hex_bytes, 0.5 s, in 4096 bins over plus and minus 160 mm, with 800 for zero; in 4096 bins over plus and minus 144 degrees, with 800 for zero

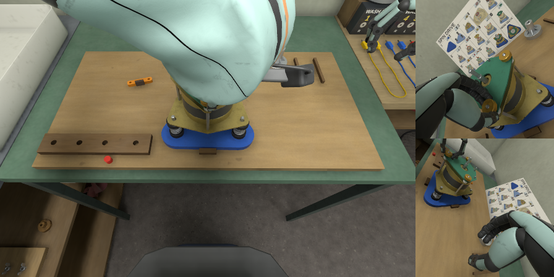R 302 216 294, -1 100 0, -81 -1 58, 29, tips 12 18 105, 20 60 105, 6 60 105. L 0 256 220, 0 100 -1, 22 -1 -97, 18, tips 13 -25 104, 20 -56 105, 5 -56 105. Base. Head 0 46. Camera 1240, 0 87 49, 100 0 0

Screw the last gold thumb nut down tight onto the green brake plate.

801806800800800800A338008008008008008008008008007FB8098007FB7FBB76F4B800800800800800800800800800800800800800800
